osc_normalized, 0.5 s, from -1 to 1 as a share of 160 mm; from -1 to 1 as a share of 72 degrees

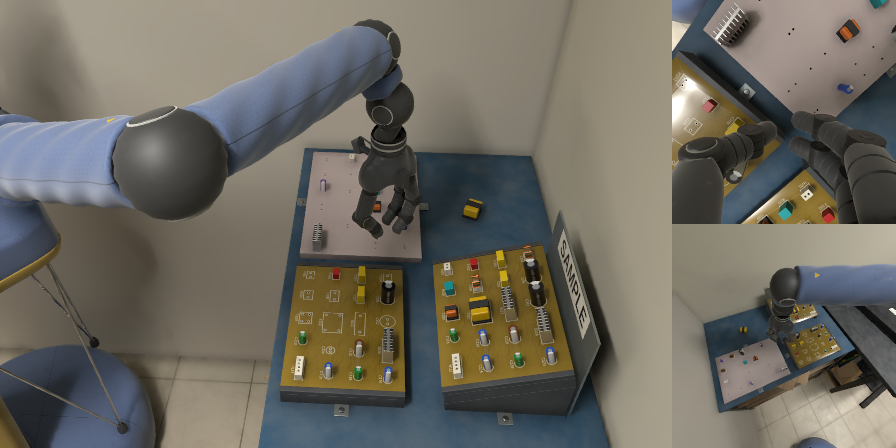R 547 -711 94, 4 0 -100, 98 -17 4, 14, tips 0 -19 176, 15 18 178, -15 17 178. Base. Camera -195 -1270 928, 55 50 -67, 68 -73 0

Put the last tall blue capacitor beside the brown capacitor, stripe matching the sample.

[0.443, 0.086, -0.052, 0.004, 0.007, 0.082, 0.81, 0.000, 0.000, 0.000, 0.000, 0.000, 0.000, 0.000, 0.000, 0.000, 0.000, 0.000, 0.000]
